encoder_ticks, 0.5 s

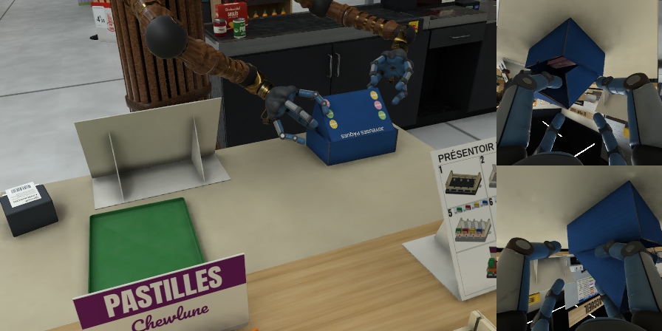R joints 23 75 -131 117 -8 -79 75, 640 43 123, 83 24 -50, 20 71 67, 102, tips 0 -60 179, 50 3 177, 0 62 179, -60 0 179. L joints 73 59 -90 77 120 -66 -120, 719 350 175, 26 -83 -49, 43 55 -71, 95, tips 0 57 179, 57 0 179, 0 -58 178, -57 0 179. Torso joints 439. Base. Camera 1477 -1027 735, -64 59 -49, 70 72 -5
2308,2898,557,3376,1961,1153,2905,102,0,-60,179,50,3,177,0,62,179,-60,0,179,2878,2717,1019,2929,3419,1302,685,95,0,57,179,57,0,179,0,-58,178,-57,0,179,439,0,0,2048

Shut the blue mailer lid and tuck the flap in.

2291,2895,551,3359,1962,1136,2909,84,0,-59,179,83,-7,181,4,53,178,-60,0,179,2976,2873,901,3210,3223,1519,1110,88,0,52,179,52,0,179,0,-55,179,-52,0,179,438,0,0,2048
